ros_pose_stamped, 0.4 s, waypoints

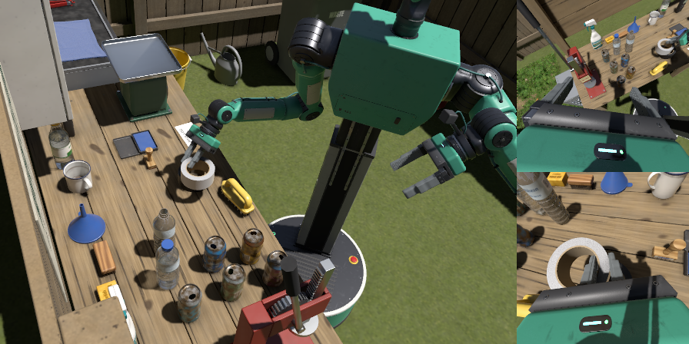R 285 -538 122, 66 -29 -70, -40 -92 0, 22. L 527 69 562, 35 -65 -67, -93 -22 -29, 110. Camera 1306 -132 1259, -68 -11 -72, -29 95 14
right_pose: {position: {x: 0.2853, y: -0.5385, z: 0.1218}, orientation: {x: 0.901, y: -0.189, z: 0.382, w: 0.080}}
right_gripper: {position: 0.0222}
left_pose: {position: {x: 0.5266, y: 0.0692, z: 0.5622}, orientation: {x: 0.679, y: -0.612, z: 0.382, w: 0.134}}
left_gripper: {position: 0.1100}

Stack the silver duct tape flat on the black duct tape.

right_pose: {position: {x: 0.2311, y: -0.5634, z: 0.1153}, orientation: {x: 0.890, y: -0.238, z: 0.376, w: 0.102}}
right_gripper: {position: 0.0000}
left_pose: {position: {x: 0.5264, y: 0.0692, z: 0.5626}, orientation: {x: 0.679, y: -0.612, z: 0.383, w: 0.134}}
